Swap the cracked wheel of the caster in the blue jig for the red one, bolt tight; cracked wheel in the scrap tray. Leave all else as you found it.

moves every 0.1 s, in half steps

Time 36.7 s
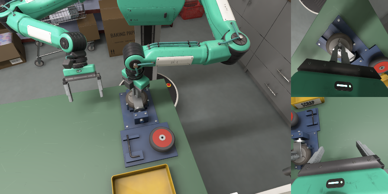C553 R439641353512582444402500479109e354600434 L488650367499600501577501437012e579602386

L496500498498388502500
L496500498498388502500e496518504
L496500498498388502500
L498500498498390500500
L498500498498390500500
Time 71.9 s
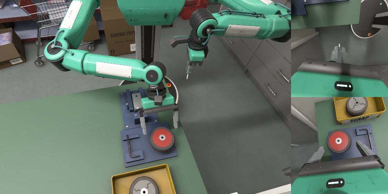C553 R513649323512582444402500479110e418609384 L544630383499600500506500600012e633592408

hold
R502512494
R505526484
R507530482
R505526484498498500500
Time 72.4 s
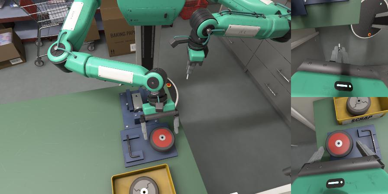C553 R514655319512582444402500479110e420611384 L544630383499600500506500600012e633592408

R503522486
R501518488
R502512492
R500506496
R500502500
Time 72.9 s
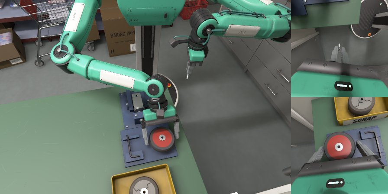C553 R515659316512582444402500478110e422613384 L544630383499600500506500600012e633592408

hold
hold
R498498502500500500460
R498498500500500500460
R498498500500500498460
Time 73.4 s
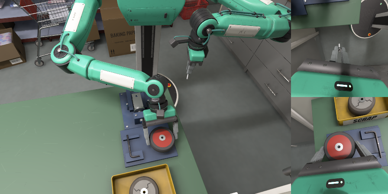C553 R515659316513582444402500478100e422613384 L544630383499600500506500600012e633592408

R498498502500500498490
R498498502500500500490
R498498502500500500490
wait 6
R500498502
hold
hold
R500486500
R498470502
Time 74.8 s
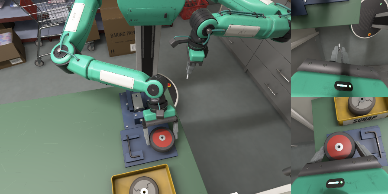C553 R515658316513582444402500478100e422613384 L544630383499600500506500600012e633592408

R498446508
R495432518
R484440547
R476460577
R471478594e453498512
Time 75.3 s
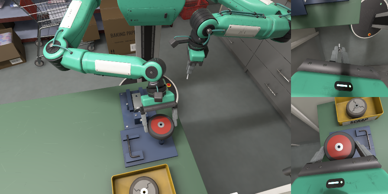C553 R512645326513582444402500478100e416608384 L544630383499600500506500600012e633592408

R469490600e453504514
R467496602e459508516
R467498602
R467496602
R469498602
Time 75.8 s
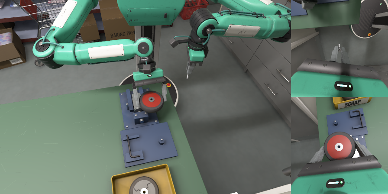C553 R504643352513582444402501478100e405610389 L544630383499600500506500600012e633592408

R469498602
R467498602
R465500602e479510515
R461508596e475512517
R451528569e455516530
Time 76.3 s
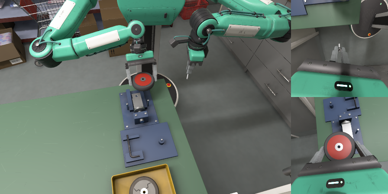C553 R495644379513581444402501478100e398614393 L544630383499600500506500600012e633592408

R442548539
R449552519
R464544508
R484530501
R496520500
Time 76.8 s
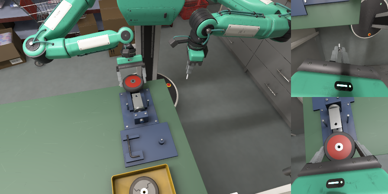C553 R485655384513582444402501478100e386618403 L543630383499600500506500600012e633592408

R500510502
R500504502
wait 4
R500498502
hold
R502498504
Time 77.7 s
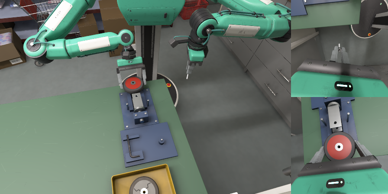C553 R485657384513582444402500478100e386619404 L544630383499600500506500600012e633592408

hold
R500498502
hold
hold
R502502500
R504506496500500498500
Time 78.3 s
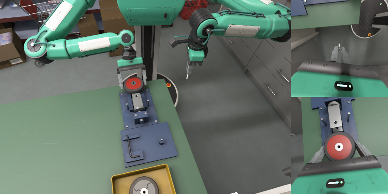C553 R485658383513582444402501478100e386619404 L544630383499600500506500600012e633592408

R503506490
R505502480
R506498468
R510498457e507486488
R512498451e509486486
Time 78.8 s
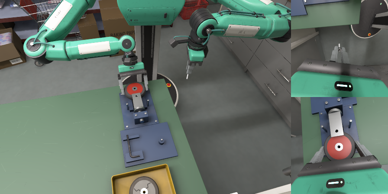C553 R487659375514582444402501478100e387618403 L544630383499600500506500600012e633592408

R512496451e511488487
R510496457e509492490
R508496464e508494492
R505498474e508496494
R503496486
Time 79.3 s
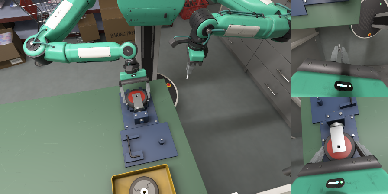C553 R489659365514582444402501478100e389616400 L544630383499600500506500600012e633592408

R502498494
hold
hold
hold
R502498496498500500510
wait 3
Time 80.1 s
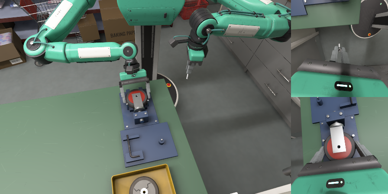C553 R489659365513582445402501478100e389616400 L544630383499600500506500600012e633592408

hold
hold
hold
hold
R497490510
